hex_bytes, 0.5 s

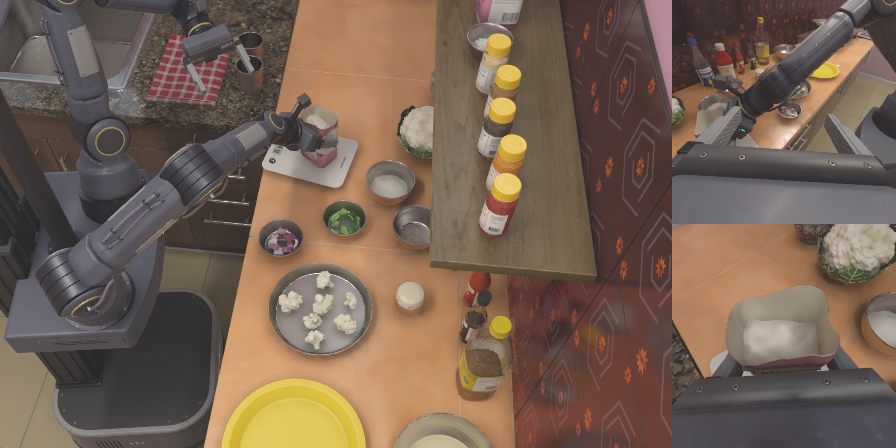R -19 1272 1186, 54 63 56, 72 0 -70, 85. L -231 1087 1179, 49 32 -81, -86 4 -50, 110. Camera 1374, 1 81 58, 100 -2 0

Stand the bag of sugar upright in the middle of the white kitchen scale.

7FE7F7802800800800000801801802800800800000
